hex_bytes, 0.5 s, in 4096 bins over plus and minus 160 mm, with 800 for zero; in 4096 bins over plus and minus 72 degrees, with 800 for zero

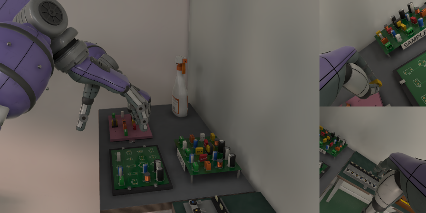R -95 261 576, 0 100 0, 99 0 15, 96, tips 15 -12 123, 21 106 124, 4 106 125, -13 107 122. L -68 459 1029, 3 100 1, -98 3 -18, 0, tips 15 -37 124, 16 -56 125, 6 -44 65, -10 -42 57. Base. Camera 546, 0 37 93, 100 1 0

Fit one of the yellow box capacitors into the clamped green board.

800800800800800800000800800800800800800800800800800800800B787118E5800800800FFA8008008008008008008017FF7EB8007F37E6800800800
